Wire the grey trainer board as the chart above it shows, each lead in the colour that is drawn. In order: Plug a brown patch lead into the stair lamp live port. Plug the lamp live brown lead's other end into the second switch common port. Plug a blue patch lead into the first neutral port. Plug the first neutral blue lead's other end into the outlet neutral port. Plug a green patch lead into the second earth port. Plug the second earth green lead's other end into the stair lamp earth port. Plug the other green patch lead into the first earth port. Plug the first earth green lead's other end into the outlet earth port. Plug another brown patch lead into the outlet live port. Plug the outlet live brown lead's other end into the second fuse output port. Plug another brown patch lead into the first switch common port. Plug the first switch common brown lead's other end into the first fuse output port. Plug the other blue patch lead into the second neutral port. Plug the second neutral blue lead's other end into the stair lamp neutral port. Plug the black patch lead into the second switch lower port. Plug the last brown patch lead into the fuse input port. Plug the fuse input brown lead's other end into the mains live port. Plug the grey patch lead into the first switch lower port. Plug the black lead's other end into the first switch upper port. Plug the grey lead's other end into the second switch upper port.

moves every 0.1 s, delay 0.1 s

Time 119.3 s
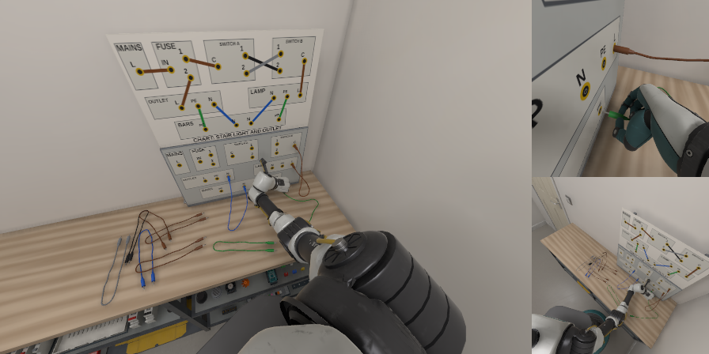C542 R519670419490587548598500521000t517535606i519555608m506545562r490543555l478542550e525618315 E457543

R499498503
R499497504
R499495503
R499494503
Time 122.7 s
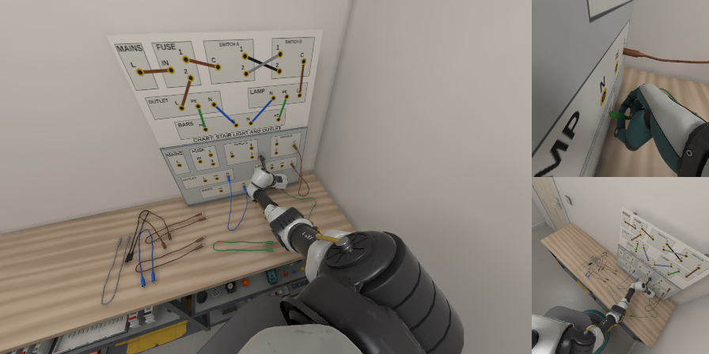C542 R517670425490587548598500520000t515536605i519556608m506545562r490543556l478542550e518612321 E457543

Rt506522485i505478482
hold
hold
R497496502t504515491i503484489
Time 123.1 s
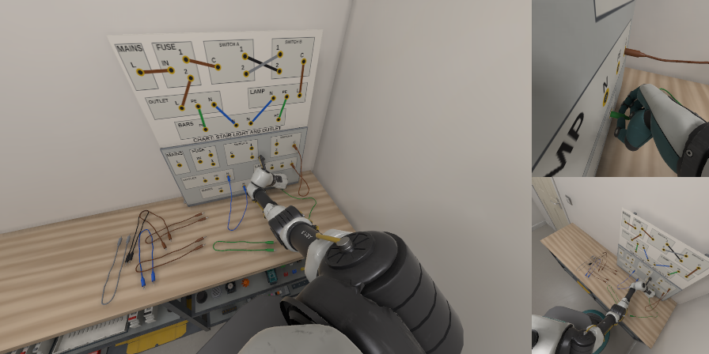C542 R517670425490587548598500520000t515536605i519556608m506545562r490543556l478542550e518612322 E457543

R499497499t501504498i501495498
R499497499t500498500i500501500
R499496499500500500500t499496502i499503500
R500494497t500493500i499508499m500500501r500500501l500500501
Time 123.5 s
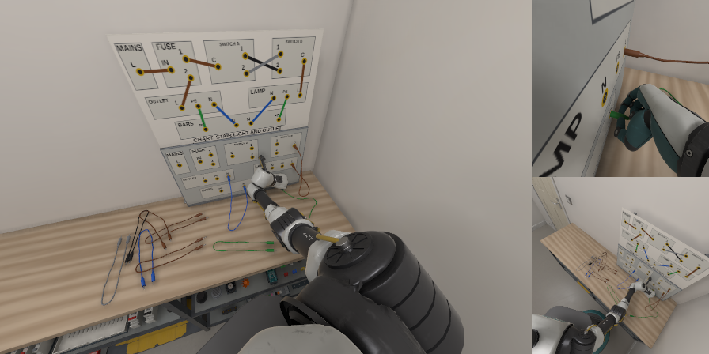C542 R517670424489587549598500520000t515536605i519557609m506545562r490543556l478542550e519613320 E457543

R502490492500499501500t501490502i498510499m500499505r500497503l500498503
R503486484499496501500t502496500i499508499m500498507r500498506l501497504
R503483476498492502500t502499500i499503500m500499508r500499505l500499504
R501487469497484502500i500499500m500500507r500500503l501500503
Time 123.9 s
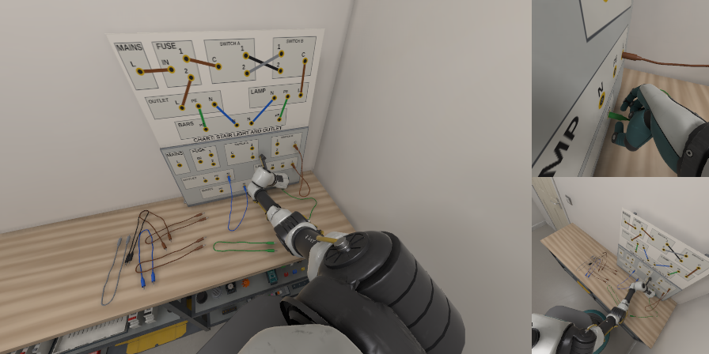C542 R518667422488587548598501522013t515527607i517566608m506544566r490541559l478540553e524616317 E457543

R499493465496477502500t501501500m500500505r500500502l500500502
R495498464496472501500r500500502l500500502
R491500463496470501500l500500502
R490501463496469501500r500500502
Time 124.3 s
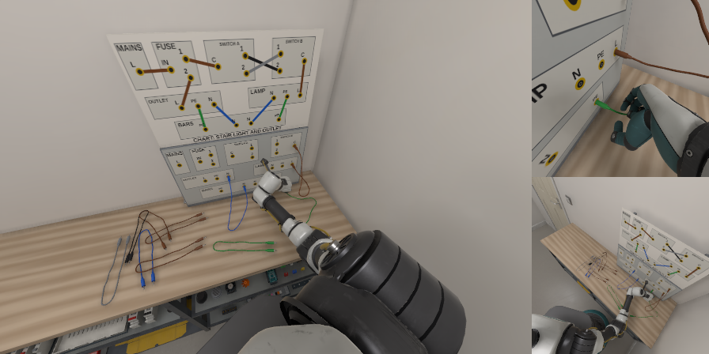C542 R517664410475588539589505546011t517528607i517566608m506543574r490541563l478540556e541623306 E457543

R491503463495469501500r500500502l500500502
R492505463495469502500
R493506463495469503500r500499501l501500501
R496507464495469504500r500499501
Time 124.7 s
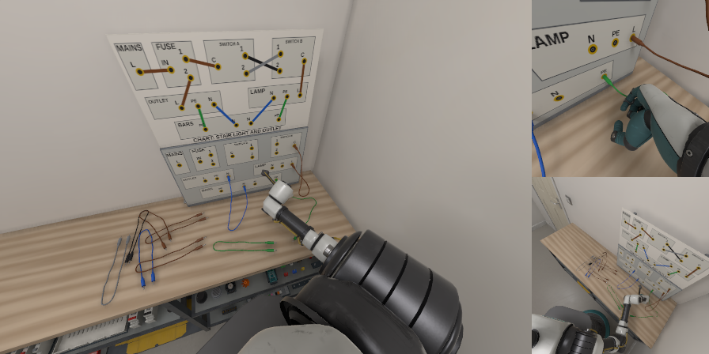C542 R513666396461590521564509577011t517529607i517566608m506543574r490541565l478540559e558623297 E457543

R498509463494469504500l501499501
R501510463494470505500
R502510463493471505500
R505510465493471506500
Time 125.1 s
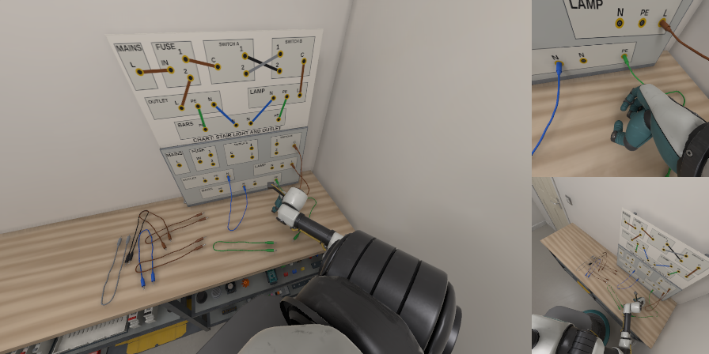C542 R511670381453588497528518594011t517529607i517566608m506543574r490540566l479539560e576615294 E457543

R507509467493471506500
R510508471494472506500
R512505477496474506500
R515504482498477506500
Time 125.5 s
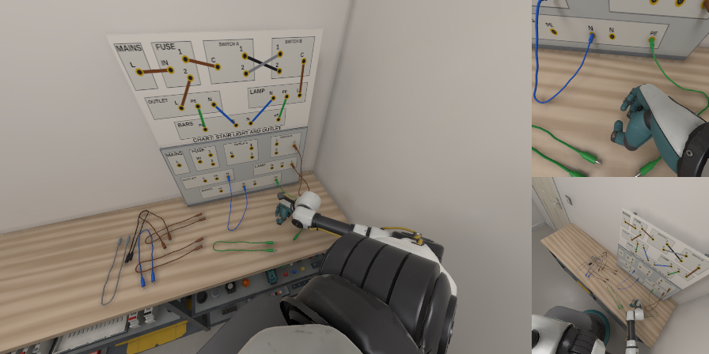C542 R514674367453584472490527596011t517529607i517566608m506543574r490540566l479539560e589601297 E457543

R517503486500480505500
R519503487501482504500
R520503488502484503500
R520502488503485502500
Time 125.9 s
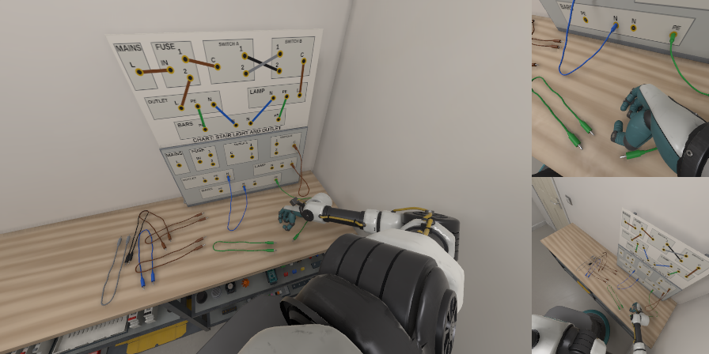C542 R520675360457580458462526589011t517529607i517566608m506543574r490540566l479539560e594589304 E457543

R520502488503485501500
R519501488504485501500
R517500489505485502500
R515498491506486503500
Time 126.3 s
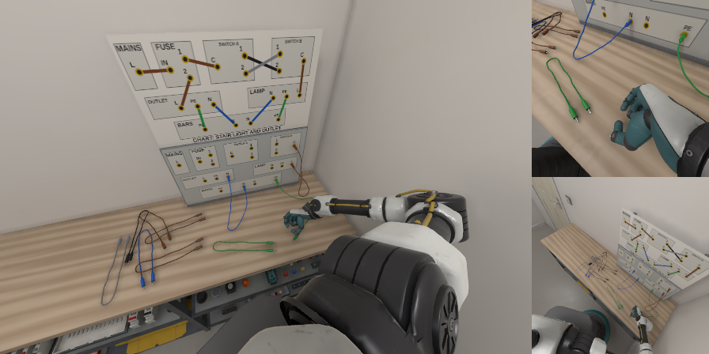C542 R528677355464581454445521581011t517529607i517566608m506543574r490540566l479539560e595579309 E457543

R512497493507487504500
R510497496508489505500
R508499498508492506500
R506505500508495506500
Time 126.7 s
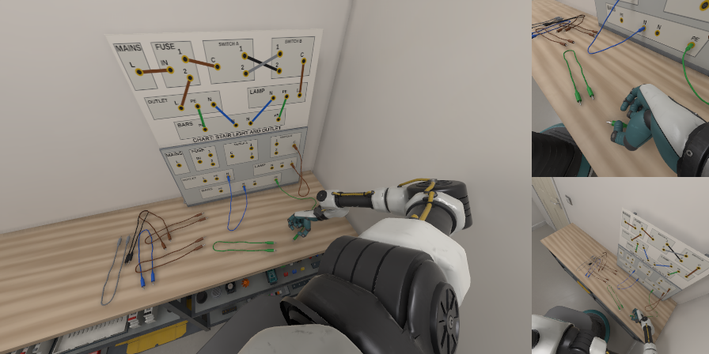C542 R534677353467584456432511572011t517529607i517566608m506543574r490540566l479539560e594574312 E457543

R503511499506498506500
R501510498504499504500
hold
hold
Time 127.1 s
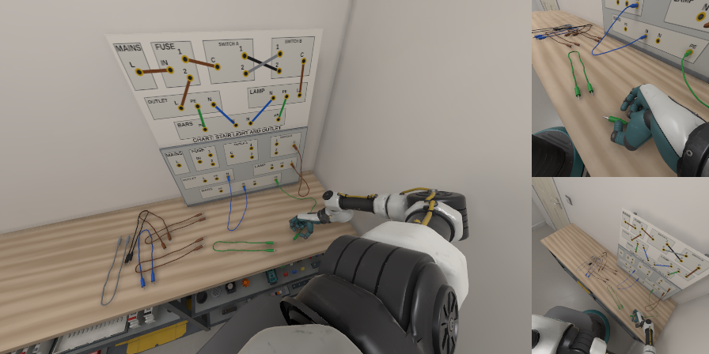C542 R536680353463584461428500570011t517529607i517566608m506543574r490540566l479539560e595580309 E457543

R499498500500500500500
hold
hold
hold
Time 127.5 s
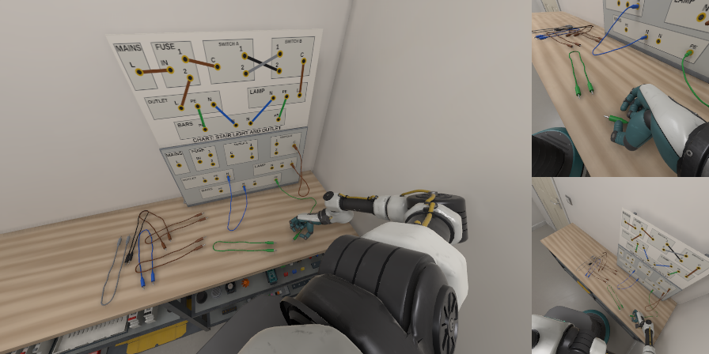C542 R536681353462584462428499569011t517529607i517566608m506543574r490540566l479539560e595581308 E457543

hold
hold
R498498500
hold
hold
R498499500
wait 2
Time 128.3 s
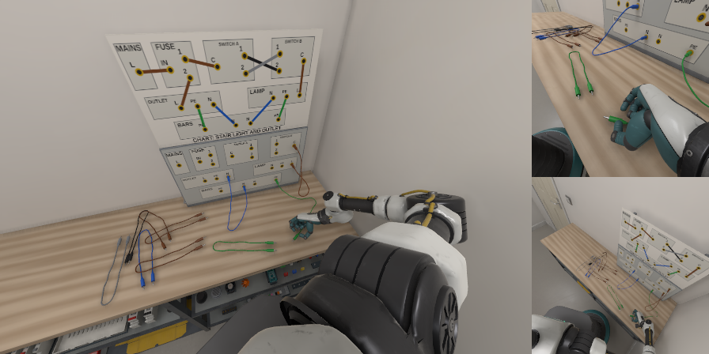C542 R535681353462584462428499569011t517529607i517566608m506543574r490540566l479539560e594581308 E457543

R499504500500498500500
R499510500500495500500
R499513499
R499511499
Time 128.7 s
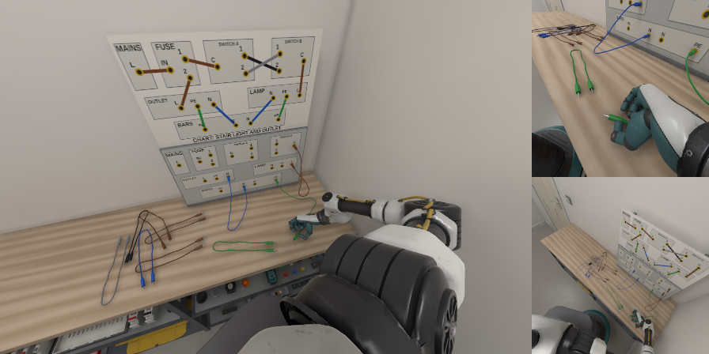C542 R536683353464584460425499567011t517529607i517566608m506543574r490540566l479539560e594585307 E457543

R499507499
R499504500t501505500i501495500
R499502500500500499500
R499502500t500504500i501495500
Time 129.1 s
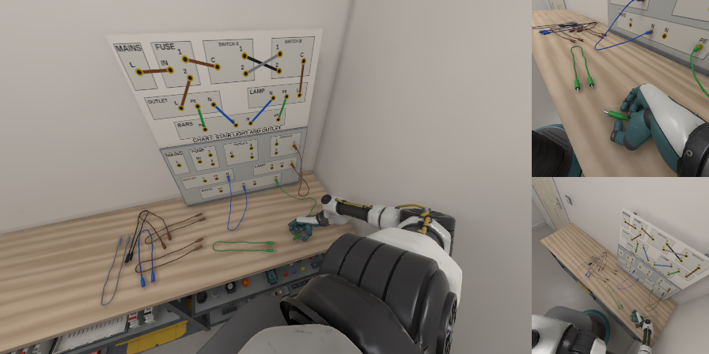C542 R536686353464584460425499566008t518530606i518563608m506543574r490540566l479539560e592590305 E457543

R499502499t499502500i500495500
hold
Rt499502500i500496500
Rt499503500i500496500
Rt499502501i501496501
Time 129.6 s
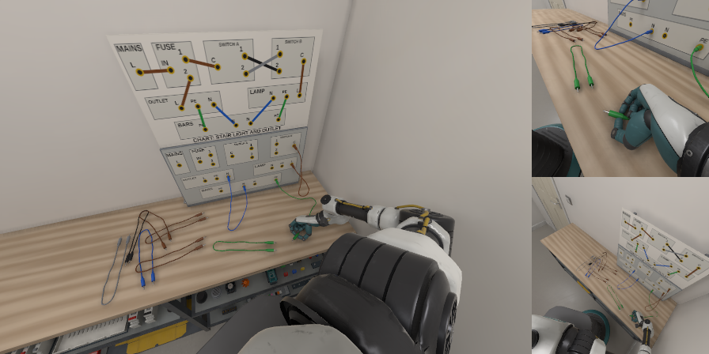C542 R536686354464585460425500566002t519533606i518558607m506543574r490540566l479539560e592591305 E457543

Rt499503499i500497499l500500499
R499498499t500511495i502490495m500500498r500501498l500500498
R499494499t501518490i503484490m500500497r500500497l501500497
R499487500t502519489i504483489m500500497
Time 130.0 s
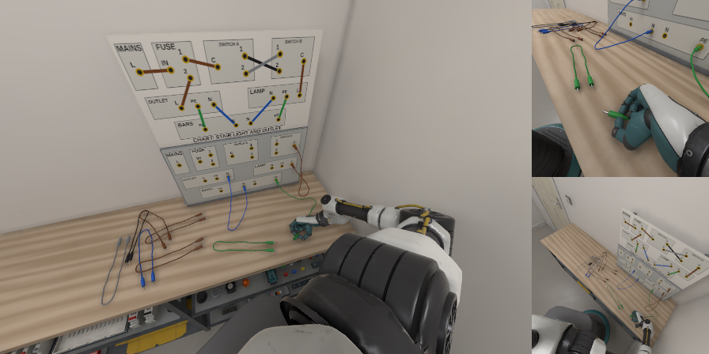C542 R536686353465585460425500566000t518535606i519556607m506543573r490540565l479539559e592591305 E457543

R499482500t502515491i503486491m500500497r500500497l501501497
R499485499t501510495i502490494m500500497r500500497
Rt501508496i502492495m500500497l500500498
Rm500500497r500500497l500500498
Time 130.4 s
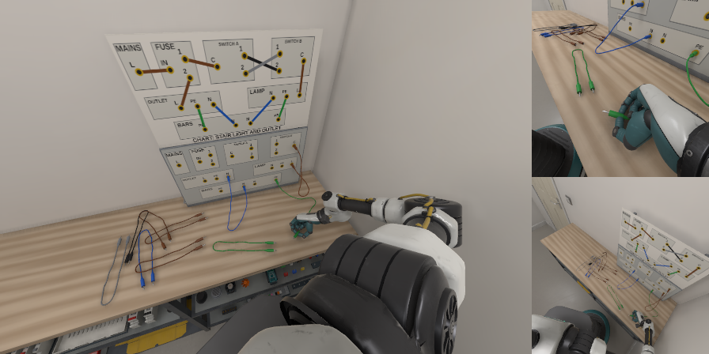C542 R536681353465585460425500566000t518536606i519556608m507543569r491540561l479540555e594584308 E457543

R499498500m500500497l500500498
hold
R499496500499501499500m500500497r499501497l500501498
R497492501497501496500
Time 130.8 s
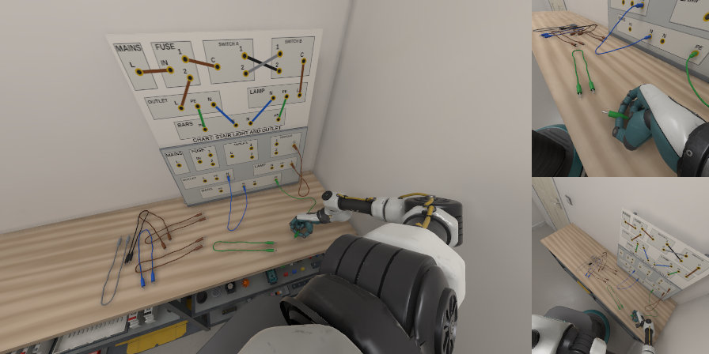C542 R536681353465584460425500566000t518535606i520556608m507543566r491540559l479540553e594583308 E457543

R494491502495504493500
R490493505494508492500m500501499r500501499l500501499
R487498508494513494500
R484500512495516496500
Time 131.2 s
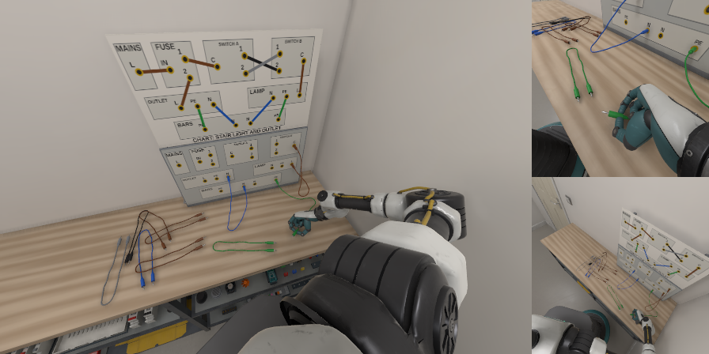C542 R534679354468584457430510571000t518535606i520556608m507544563r490541557l478541551e594580310 E457543

R482499515496517497500m500501499r500502499
R480498516497518498500
R479497516498518499500
R479498515499518500500t502511494i501490494
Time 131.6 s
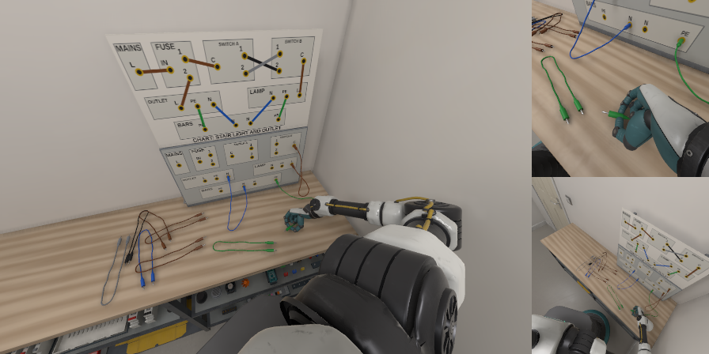C542 R527679360462583460448517584000t518535606i520556608m507545562r490543556l478541551e594585306 E457543

R480497515500517499500t502510495i501491495l500501500
R482498513500518498500
R483499513501518497500t501509495i501492495
R485500513502519496500t502511494i501490494
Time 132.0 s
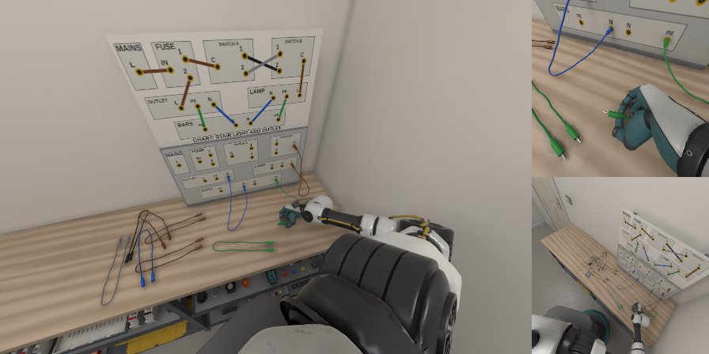C542 R520679366455583468468518593000t518535606i520556608m507545562r490543556l478542551e591595300 E457543

R486498516503521495500t501510495i500491495
R487495519504523495500t502509495i501492495
R487492524505526495500t501511494i501490494
R488489529506528494500t502513493i502489493
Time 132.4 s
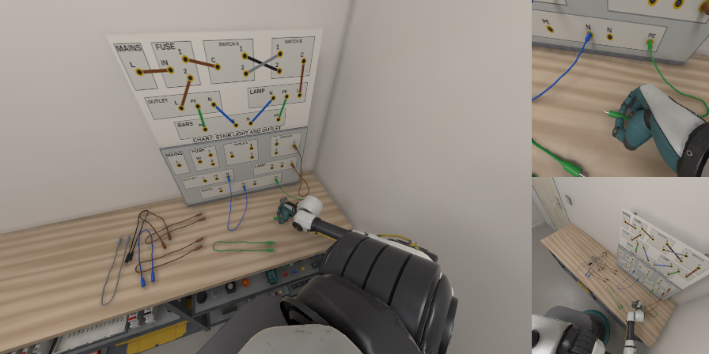C542 R515678373453587484496516599000t518535606i519556608m507545562r490543556l478542551e585607293 E457543

R490486532505529494500t502514492i503487492
R492483534505530494500t502516490i503485490
R495481534504530495500t503518489i500484489
R499478534503530495500t504519488i503483488
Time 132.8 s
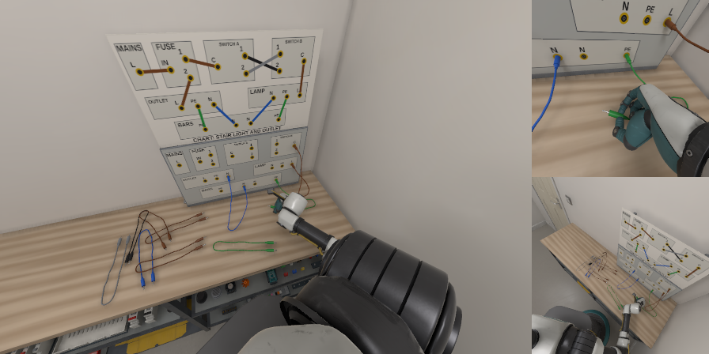C542 R512673386458590507533509594000t518536606i519556608m507545562r490543556l478542551e571619292 E457543

R504477533502530496500t503518489
R508475532503530497500
R512474531504530498500
R516472530504530498500
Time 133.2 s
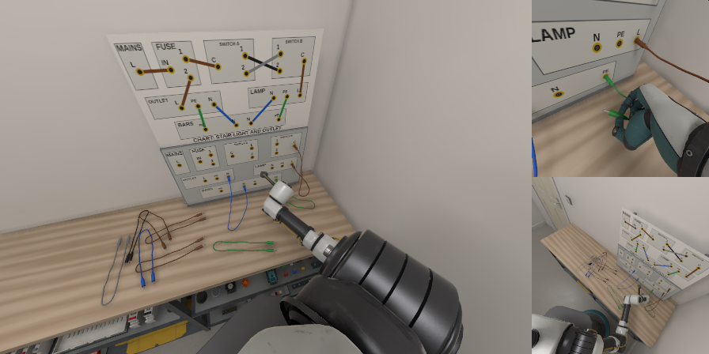C542 R515665399468591525567504574000t518536606i519556608m507545562r490543556l478542551e556624298 E457543

R518471528504530499500
R519470527504529499500
R518472525505526500500
R516474524504523500500t502516490i503484489
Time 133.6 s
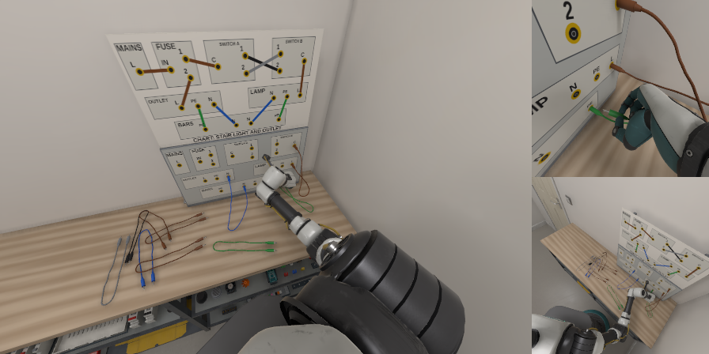C542 R522655411481590539590500543000t518536606i519556608m507545562r490543556l478542551e545621307 E457543

R512481522503517501500t502515492i503486491
R505488521502511501500t501510495i502490494m500500499r499501499l500500499
R501495515502505501500t501508496i501491495
R499497507
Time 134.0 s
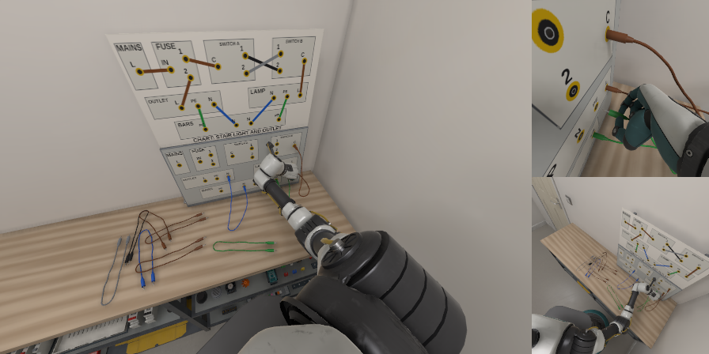C542 R526649420489588545597500524000t518536606i519556608m507545562r490544555l478542551e537617316 E457543

R500498501m500500501l501500500
hold
Rr500499501
hold
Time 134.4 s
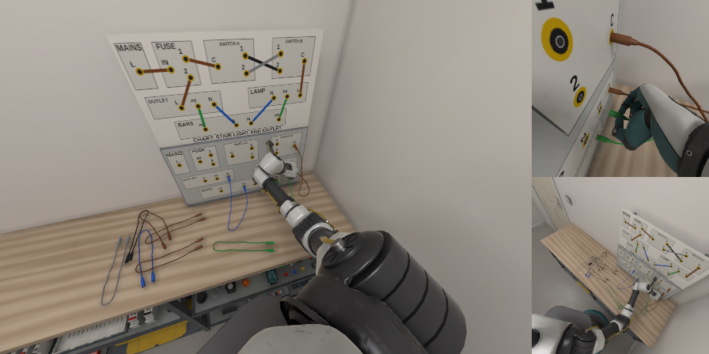C542 R526649421489588546597500523000t518536606i518556608m507545562r489544555l478542550e536616317 E457543

hold
R500498498
hold
R501498498
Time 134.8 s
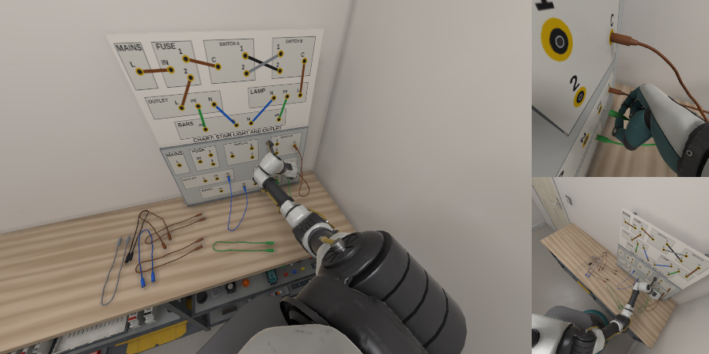C542 R526649421489588546597500524000t518536606i518556608m507545563r490543556l478542550e536616317 E457543

hold
hold
hold
hold
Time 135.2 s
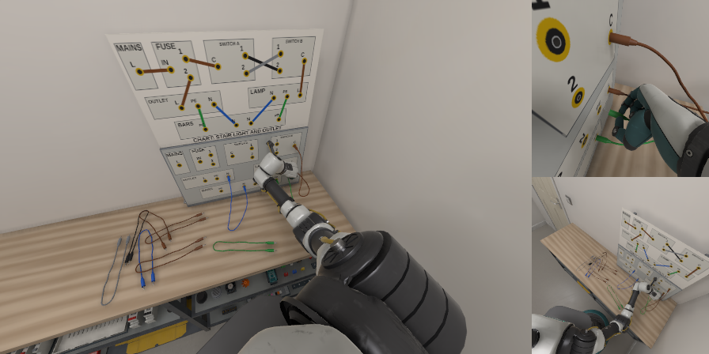C542 R526649421489588546597500524000t518536606i518556608m507545563r490543556l478542550e536616317 E457543

R499497498500499500500
R498496498499497500500
R498495499498496499500
R498496500498497499500
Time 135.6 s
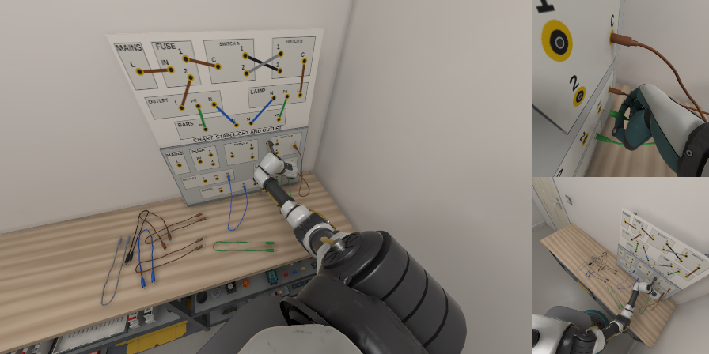C542 R526648421487588545597500526000t518536606i518556608m507545563r490543556l478542550e536616317 E457543

R498497502
R498498503
R498497504
R498496503
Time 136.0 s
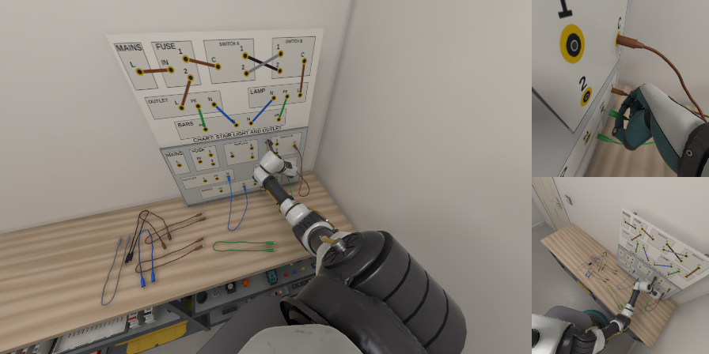C542 R525648422487589544596500528000t518536606i518556608m507545563r490543556l478542550e536615318 E457543

R499495503
R498495503i502491494
R498496503t501510495i503489492
Rt502512494i503487491
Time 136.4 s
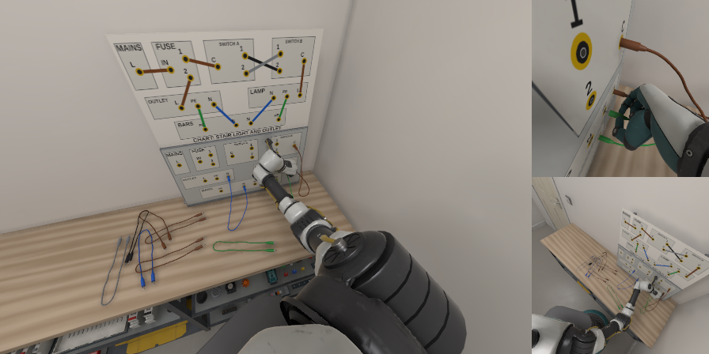C542 R525647423488589544596500527000t518536606i518556609m507545563r490543556l478542550e534614319 E457543

Rt502514493i503485490
Rt503516491i504484488
Rt503518490i504482487
R499498499
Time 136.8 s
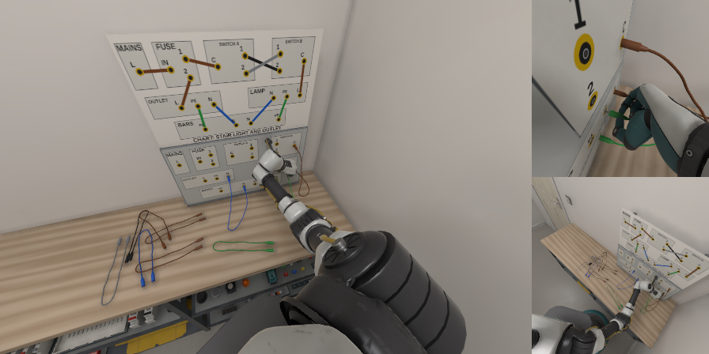C542 R525647424488589544596500527000t517536606i518556608m507545563r490543556l478542550e534614320 E457543

hold
Ri504482486
hold
hold
hold
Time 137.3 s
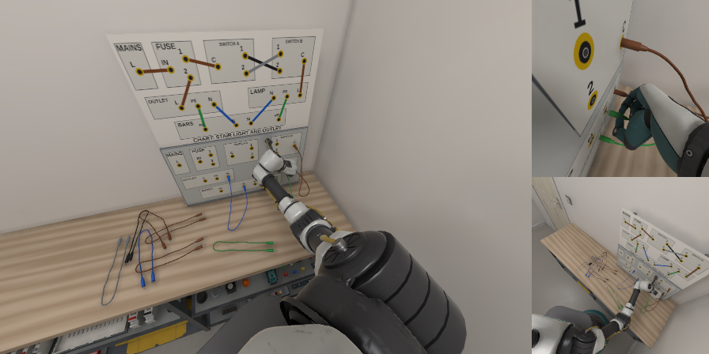C542 R525647423487589544596500527000t518536606i519556609m507545563r490543556l478542550e534614319 E457543

R499497500t503520487i505479483
R499496501t503522485i505478481
R498496503t504522485
R497497504i506477481
R496497505
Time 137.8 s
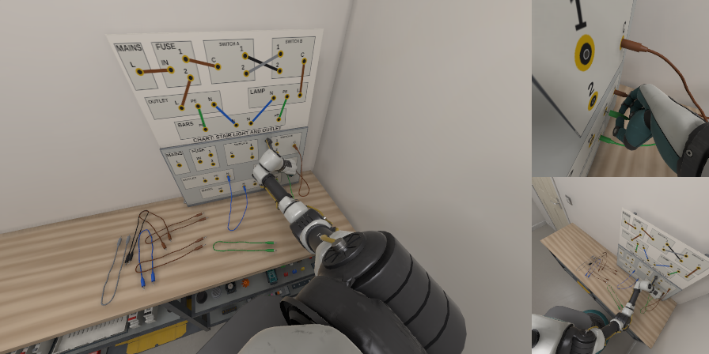C542 R525647424488589544596500527000t517536606i518556609m507545563r490543556l478542550e534614320 E457543

R496497504501500501500
R496497505
R495497505
R495497506
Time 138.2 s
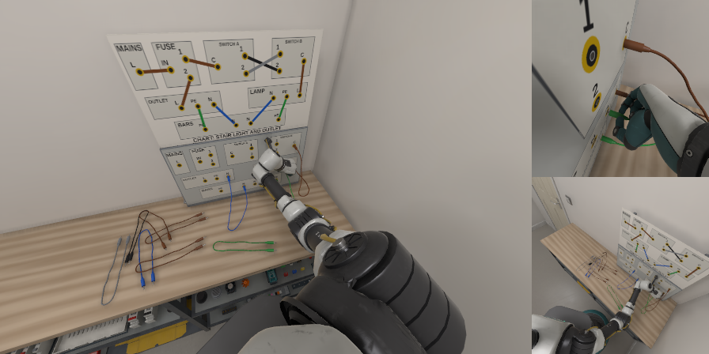C542 R524647425487589544596500527000t517536606i518556609m507545563r490543556l478542550e532613321 E457543

R494497507
R494496508
R495496509
R495496507
